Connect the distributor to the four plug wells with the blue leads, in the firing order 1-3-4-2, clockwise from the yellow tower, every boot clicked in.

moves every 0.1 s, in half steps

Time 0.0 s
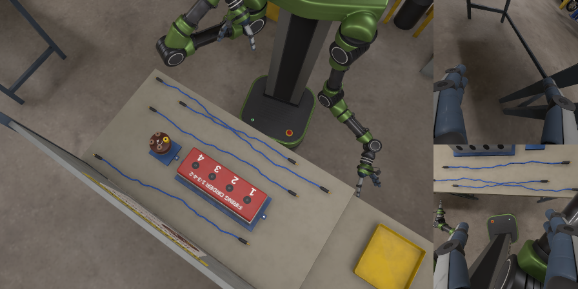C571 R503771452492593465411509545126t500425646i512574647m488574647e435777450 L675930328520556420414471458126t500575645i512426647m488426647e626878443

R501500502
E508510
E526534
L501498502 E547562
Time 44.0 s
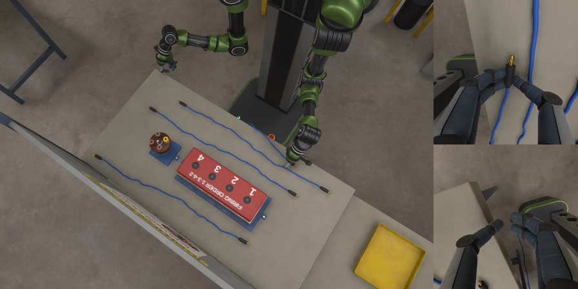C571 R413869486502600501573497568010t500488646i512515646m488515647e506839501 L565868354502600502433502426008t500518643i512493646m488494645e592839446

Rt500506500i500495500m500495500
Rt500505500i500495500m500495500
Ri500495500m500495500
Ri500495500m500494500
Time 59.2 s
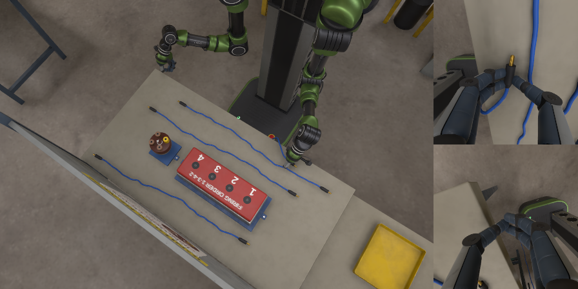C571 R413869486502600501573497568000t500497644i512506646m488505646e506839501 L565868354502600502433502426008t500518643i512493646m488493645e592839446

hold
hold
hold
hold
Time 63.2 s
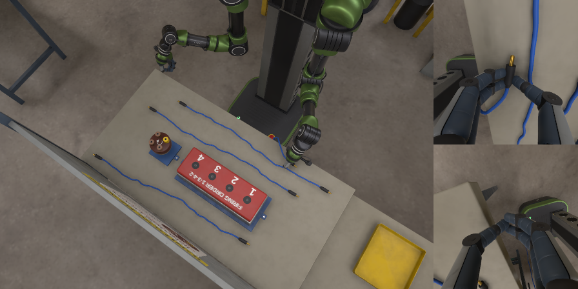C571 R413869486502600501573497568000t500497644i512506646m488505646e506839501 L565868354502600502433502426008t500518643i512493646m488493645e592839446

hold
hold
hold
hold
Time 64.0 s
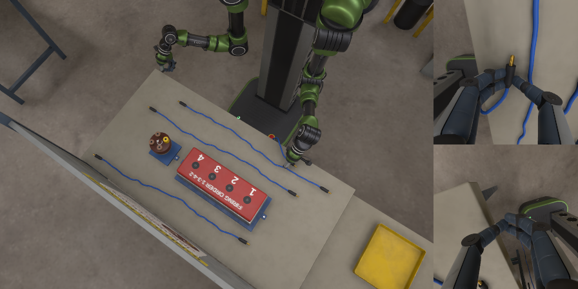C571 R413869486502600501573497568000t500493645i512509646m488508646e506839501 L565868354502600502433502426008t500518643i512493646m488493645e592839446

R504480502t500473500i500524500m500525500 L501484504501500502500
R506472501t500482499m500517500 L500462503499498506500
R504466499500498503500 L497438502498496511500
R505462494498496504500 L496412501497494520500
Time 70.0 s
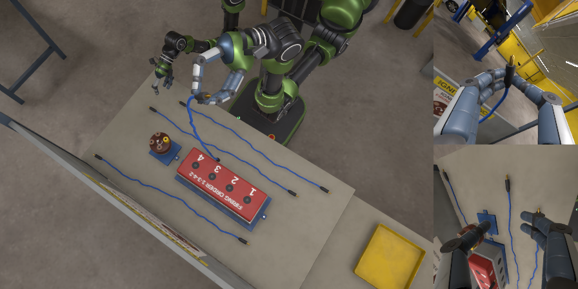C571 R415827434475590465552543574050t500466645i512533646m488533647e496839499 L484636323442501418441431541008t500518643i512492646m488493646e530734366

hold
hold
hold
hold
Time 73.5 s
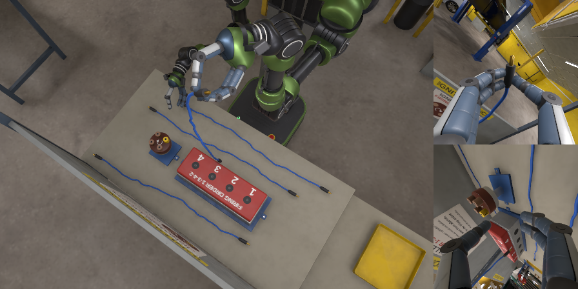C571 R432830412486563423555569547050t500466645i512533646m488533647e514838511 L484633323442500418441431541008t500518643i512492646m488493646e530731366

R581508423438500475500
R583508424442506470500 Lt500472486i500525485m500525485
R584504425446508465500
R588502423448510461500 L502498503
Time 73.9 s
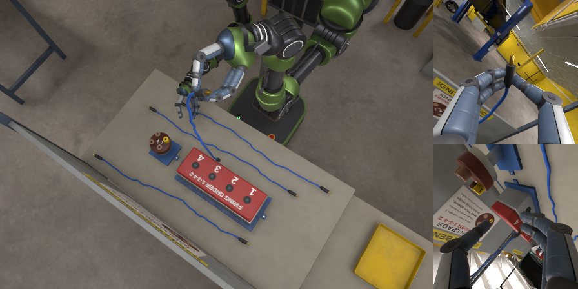C571 R446831399492537407568570522050t500466645i512533646m488533647e516836520 L484633323442500418441431541008t500518643i512493646m488493646e530731366

R589498425449510460500
R592496422454512456500
R593492424458514454500
R594490426467516450500
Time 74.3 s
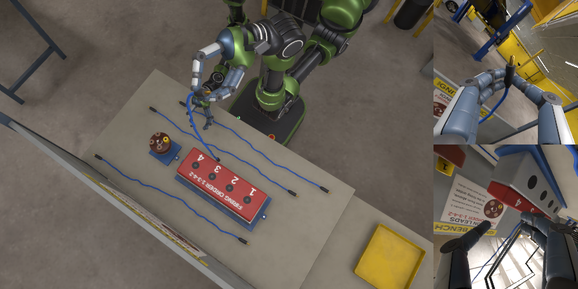C571 R461830385491513401584554499050t500466645i512533646m488533647e508836523 L484633323442500418441431541008t500518643i512493646m488493646e530731366

R596490427473518445500
R598490431481520442500
R596490432486520442500
R593490434490520444500
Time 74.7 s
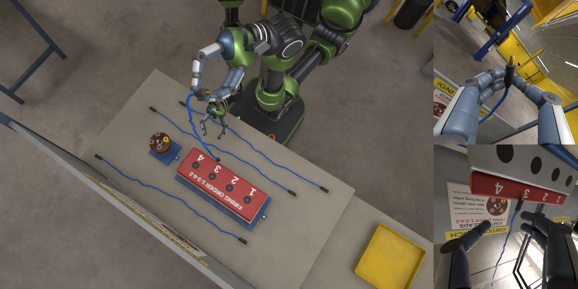C571 R476828373483505402596524484050t500466645i512533646m488533647e500838514 L484633323442501418441431541008t500518643i512493646m488493646e530731366

R584490435495520447500
R568494437499516457500
R548500439501512467500
R524506444502508479500
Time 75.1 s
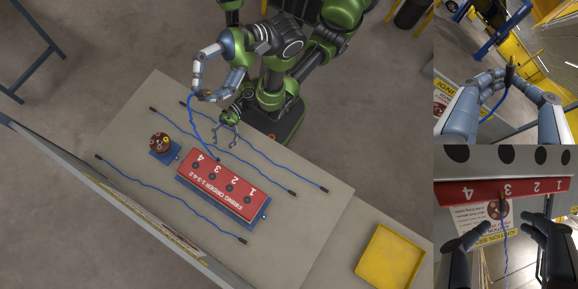C571 R487827363475508404597500475050t500466645i512533646m488533647e501839497 L485633323442501418441431541008t500518643i512493646m488493646e530731366

R508508453501504487500
R499506467
R496504481
hold
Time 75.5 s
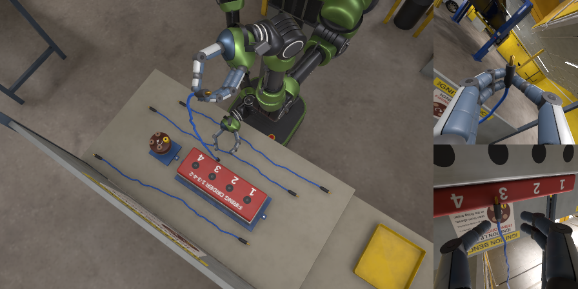C571 R487829357474509404596496474050t500466645i512533646m488533647e502839490 L484633323442501418441431541008t500518643i512493646m488493646e530731366

hold
hold
hold
hold
hold
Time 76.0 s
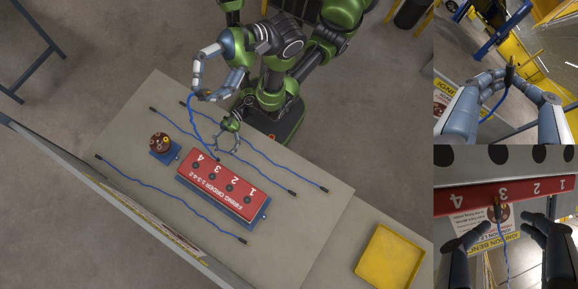C571 R487829357474509404596496474050t500466645i512533646m488533647e502838489 L484633323442500418441431541008t500518643i512493646m488493646e530731366

L499498506
R500498503
L499498506
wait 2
R493500497502500499500t500504500i500496500m500495500
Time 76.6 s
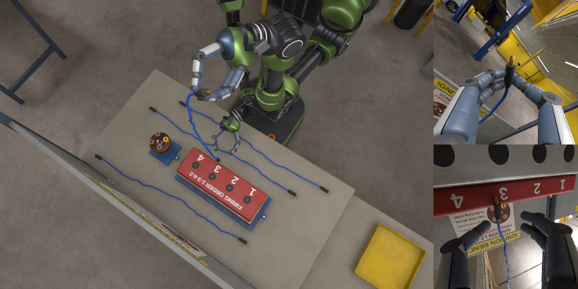C571 R487829357474509404596496474050t500466645i512533646m488533647e502838489 L484633323442500418441431541008t500518643i512493646m488493646e530731366

R483500493505500497500t500505500i500495500
R474502487507502493500t500505500m500495500
R468502483509502491500t500505500i500495500m500494500
R473504480507500493500t500505500i500495500
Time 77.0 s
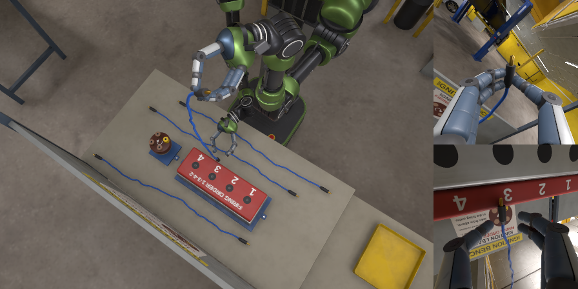C571 R483829355474513404596494473039t500471645i512528646m488527647e502838487 L484633323442500418441431541008t500518643i512493646m488493646e530731366

R482504474t500504499i500497499m500497499
R490504475t500513496i500490498m500489497
R494502477t500504499i500497499m500496499
R496500483t500509497i500492498m500492498
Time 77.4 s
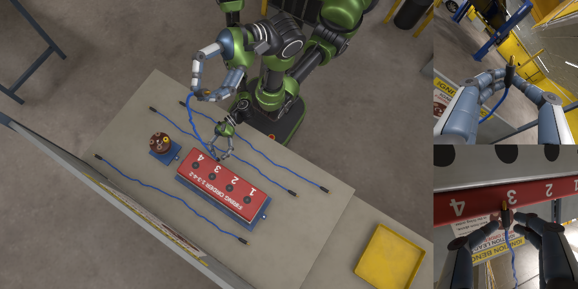C571 R481830350475516404596493473021t500481643i512521645m488519645e502838483 L484633323442501418441431541008t500518643i512493646m488493646e530731366

R496500488t500494502i500503501m500505501
Ri500504502
Ri500505502m500506502
Rt500497501
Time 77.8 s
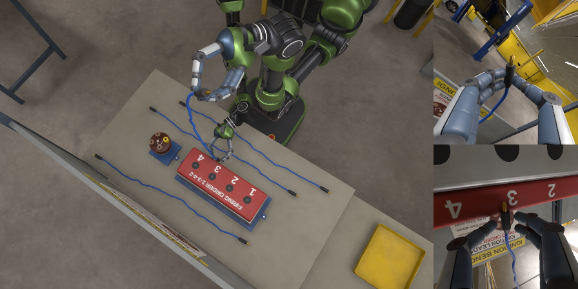C571 R480830349475516405596493473030t500476645i512523646m488523646e502837482 L484633323442500418441431541008t500518643i512493646m488493646e530731366

hold
hold
Rt500504500i500495500m500495500
hold
Rt500504500i500495500m500495500
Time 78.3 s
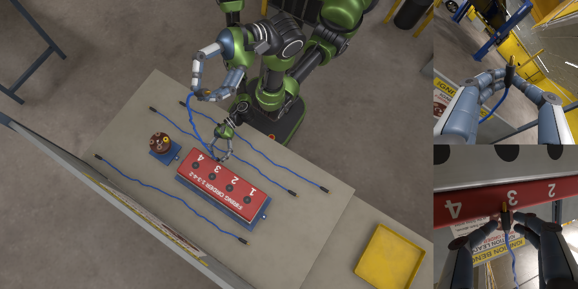C571 R480830349475516405596493473024t500478645i512520647m488520647e502837482 L484633323442500418441431541008t500518643i512493646m488493646e530731366

Rt500504500i500495500m500495500
Rt500504500i500495500m500495500
Rt500504500i500495500m500495500
Rt500504500i500495500m500495500
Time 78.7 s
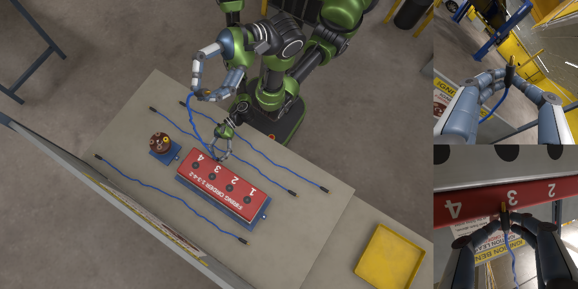C571 R480830349475516405596493473014t500483645i512514647m488515647e502837482 L484633323442500418441431541008t500518643i512493646m488493646e530731366

Rt500504500i500495500m500495500
Rt500499500i500499500m500497500
Rt500512495i500491496m500490496
Rt500524488i500481491m500481491
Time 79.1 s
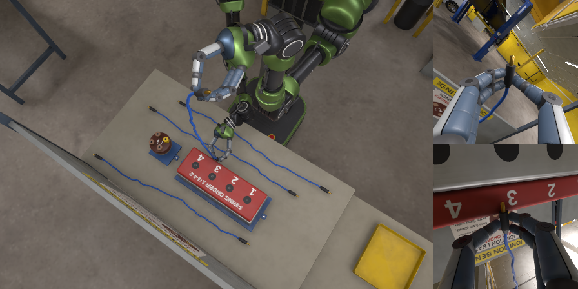C571 R480830349475516405596493473010t500484645i512512646m488512647e502837482 L484633323442500418441431541008t500518643i512493646m488493646e530731366

Rt500532480i500475486m500475486
Rt500531482i500475487
Rm500474486
Rt500529483i500474487
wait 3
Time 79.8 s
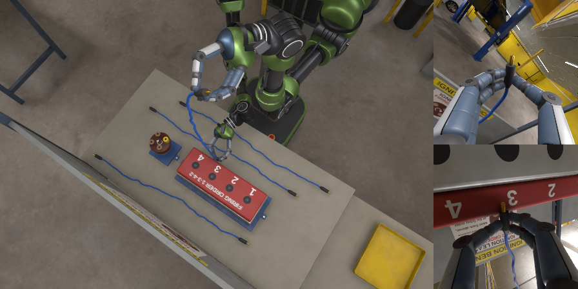C571 R480830349475516405596493473008t500486644i512512646m488512647e502837482 L484633323442500418441431541008t500518643i512493646m488493646e530731366

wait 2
R502494503
R502488503 L500498503
R505474507 L498500501
R504460509 L497502500
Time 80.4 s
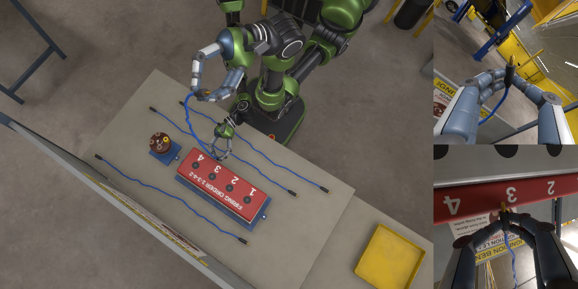C571 R480828349475516405596493473008t500486644i512512646m488512647e502837482 L484633323442500418441431541008t500518643i512493646m488493646e530731366

R504444512498500501500 L496504498
R500434514495500503500 L495508496
R494434516489498508500 L494514495501500502500
R480442517482494516500 L491522491504500502500
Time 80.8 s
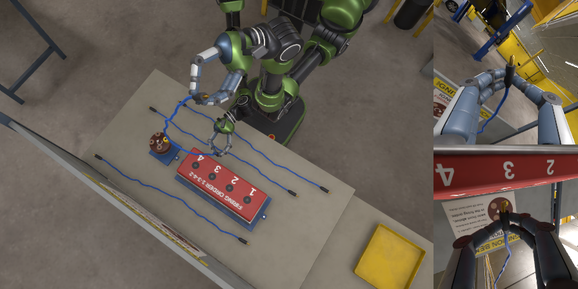C571 R480818351475512404596494474008t500486644i512512646m488512647e502837481 L483635321442501418441430541008t500518643i512493646m488493646e530732366

R461458518473490524500 L487530489506500505500
R441470517466484531500 L485540486509500506500
R425482519461476535500 L482548486510502507500
R416490520462468537500 L481554484511502509500
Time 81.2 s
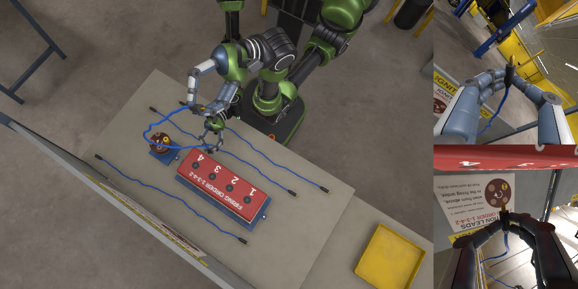C571 R470812353484490402598507483008t500486644i512512646m488512647e500838488 L480642319442503419444426538008t500518643i512493646m488493646e529737366

R412494521470462534500 L480558482511502509500
R411494519478456528500t500528484m500473485 L480560482513502508500
R409494520494454519500 L480560482513502508500
R408494519505452511500 L482560481513502508500
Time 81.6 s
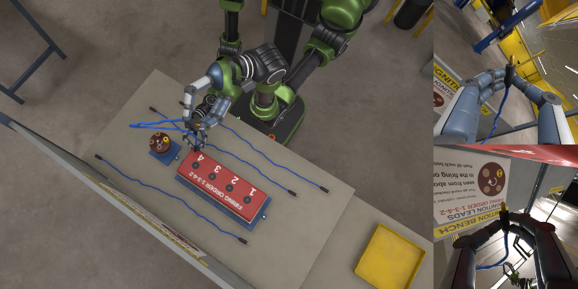C571 R456811356511479403597522506008t500486644i512512646m488512646e497839492 L477652315441506420448421533008t500518643i512493646m488493646e529746366

R406492520517454503500 L482560481513502508500
R405490518525454497500 L482562481513502508500
R408490519535460490500 L482560481515502507500
R409490518546466485500 L482558481515502507500
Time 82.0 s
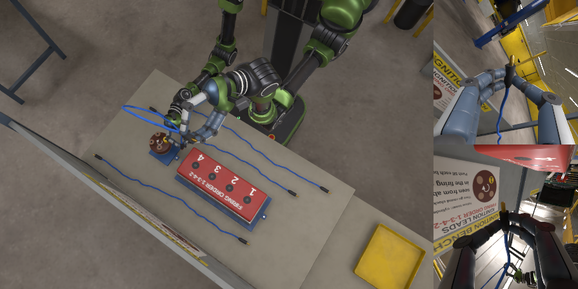C571 R441810359535492407593517533008t500486644i512512646m488512646e489837486 L473662312439509421452417527008t500518643i512493646m488493646e529755366

R414492517553476477500 L483554483513502508500
R417490517558486471500 L484552484512500506500
R423490515558494468500 L487548485511500505500
R429488514559502466500 L487546485511500505500
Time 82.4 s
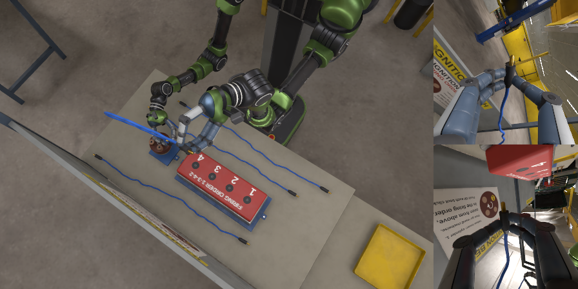C571 R427810361543514411590490542008t500486644i512512646m488512646e477833477 L470671309439513422455413521008t500518643i512493646m488493646e529761367

R434488515556510465500 L488542486511502505500
R440488513555516463500 L488542486509502506500
R445490512552520466500 L489540488506502505500
R453490509548520468500 L493542490505502507500
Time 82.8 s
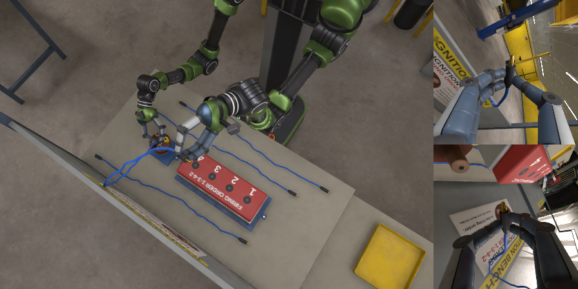C571 R417809363541532415588460527008t500486644i512512646m488512646e466827469 L468679306437515424458411517008t500518643i512493646m488493646e530766368

R460492509542520473500 L494550495501506512500
R469494508533518477500 L496562498497510520500
R479498505523514484500 L497580502492516530500
R490500503515510490500 L499594508489518540500
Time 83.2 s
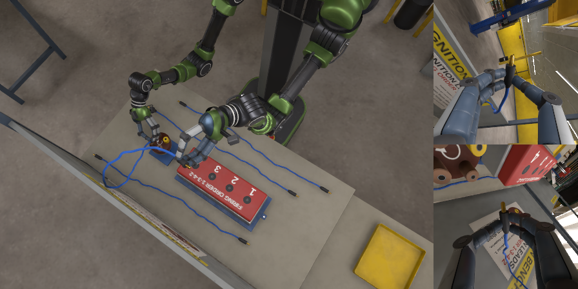C571 R411808364537542417583446510008t500486644i512512646m488512646e459821463 L466689306431506427470407521008t500518643i512493646m488493646e533778370

R496502501 L501606512493518549500
R500504500 L502610516502516558500
R501504502 L504612517514512561500
R501504502 L501606519521510561500
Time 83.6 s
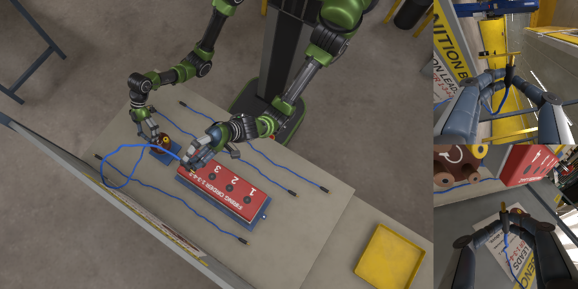C571 R411809364537544418583444507008t500486644i512512646m488512646e459820462 L466707308427484433502402521008t500518643i512493646m488493646e540800379

L500586517521506551500
R501502502 L499566513519502538500
Rt500528485i500474486 L501550509517500527500
R503502500 L501542509516500523500
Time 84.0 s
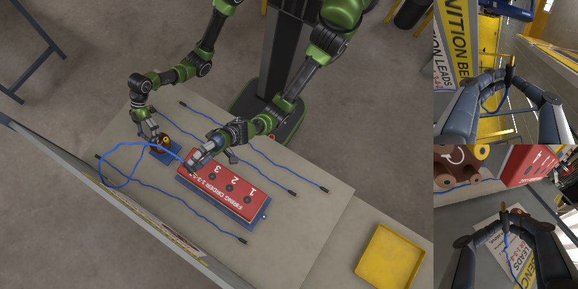C571 R411810364537544418583444507008t500486644i512512646m488512646e459821462 L466718309430475433524403510008t500518643i512493646m488493646e543810388

L501546512518500526500
R503502500 L500560514524500534500
R502502503 L502574516532498541500
R502504503 L500582517541494544500
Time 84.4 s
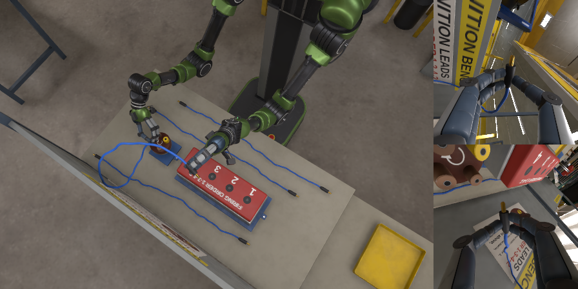C571 R411811364537544418583444507008t500486644i512512646m488512646e459821462 L466729311435472429542410497008t500518643i512493646m488493646e544815395

L500584517548492544500
R501502502 L499584516553490541500
R503502500 L500584514557490536500
R503504500 L500580514559490532500
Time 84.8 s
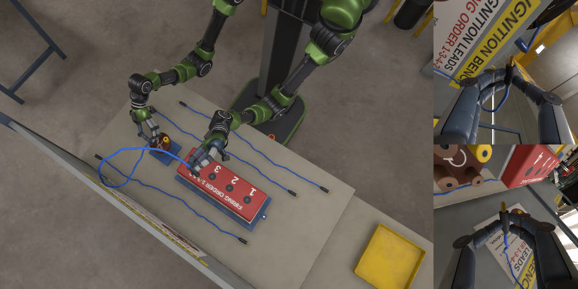C571 R411811364537544418583444507008t500486644i512512646m488512646e459821463 L466743313445482419562426474008t500518643i512493646m488493646e542818403

R503504500 L500578514560490529500
L499576513560490526500
R503502500 L499574513561490523500
R503502500 L501574512563490519500
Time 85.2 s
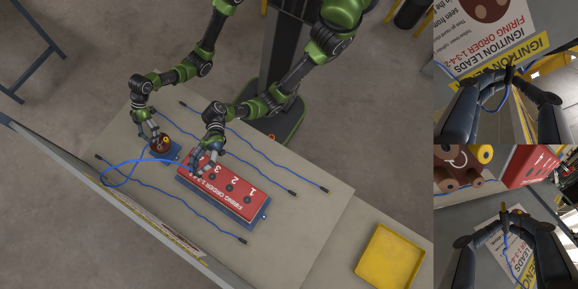C571 R411812364537544418583444507008t500486644i512512646m488512646e460821463 L465757315451502413574448457008t500518643i512493646m488493646e539818406

R503504500 L501572512563490517500
Rt500527486m500472484 L501570512565490513500
R503502500 L501568512566490510500
L501566512565492505500
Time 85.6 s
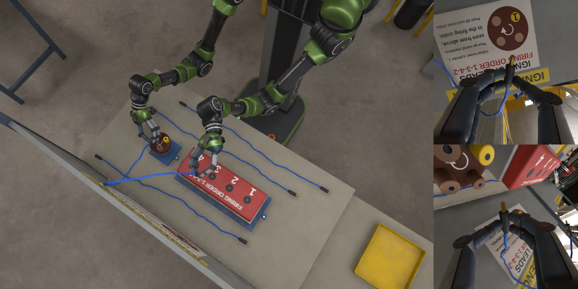C571 R411813364537544418583444507008t500486644i512512646m488512646e460821463 L465769317454530416580472446008t500518643i512493646m488493646e534814406

R503502500 L501566509566492503500
R503502500 L503564508565494498500
R503502500 L503562508563494495500
R503502500 L505566511559496493500
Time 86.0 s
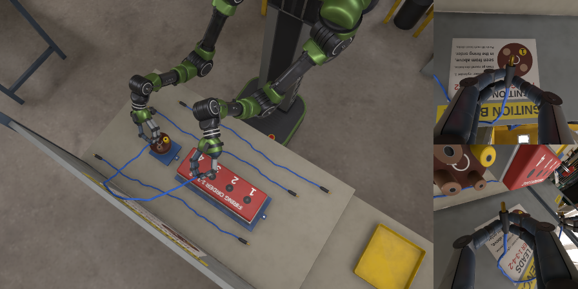C571 R411814364537544418583444507008t500486644i512512646m488511646e460822463 L465781319457558431582492443008t500518643i512493646m488493646e530808402

R503502500 L508570514551496493500t500472487m500526484
R504502502 L514576520540496494500
R504504502 L518584526528498495500
R504504502 L525592531
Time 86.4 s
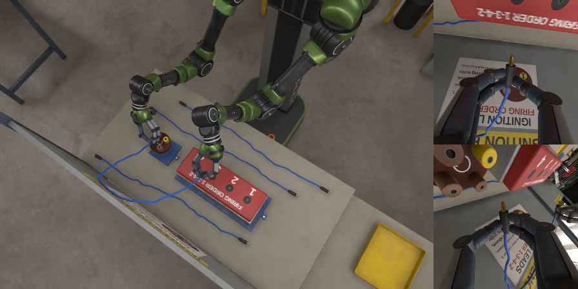C571 R411815364537544418583444507008t500486644i512512646m488511646e460822464 L467794322461574445583502444008t500518644i512493646m488494646e530807399

R503504500500500503500 L527598535
R503504500498500504500 L528594536500500500500
R506502501493498510500 L526584533493500505500
R506502501487496519500 L522566528487498509500
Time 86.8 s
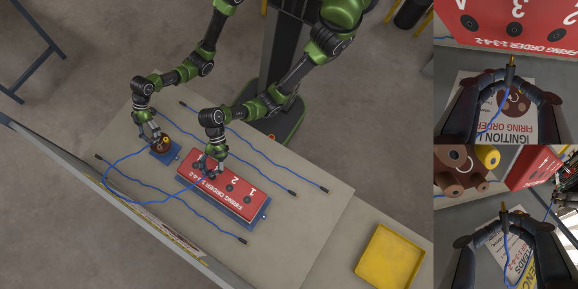C571 R411815364536543417584447509008t500486644i512512646m488511646e461823464 L471810328460573445583502444008t500518644i512493646m488494646e538817405

R508498501480494531500 L517546520480498514500
R509496499474492540500 L512526514472498520500
R512494499472492547500 L507510507466500521500
R513492498470494551500 L505502507466500524500
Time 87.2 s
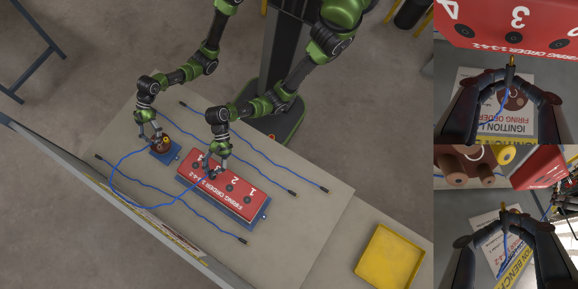C571 R412815364530539413593469519008t500486644i512512646m488511646e466827469 L472814330454559434583502444008t500518644i512493646m488494646e547825412

R513492498471496550500 L503496505467502523500
R512492499474498543500 L504496502471502521500
R507494500480498534500 L504496502477502516500
R506496501487500524500 L503498500484502512500
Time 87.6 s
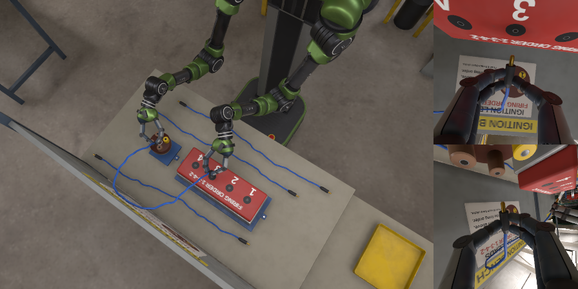C571 R413814364523533409597495523008t500486644i512512646m488511646e472831474 L472813330448543426582503443008t500518644i512493646m488494646e553829417

hold
R504498499496500505500 L501498502
L501498502498500501500
R503498500498500501500
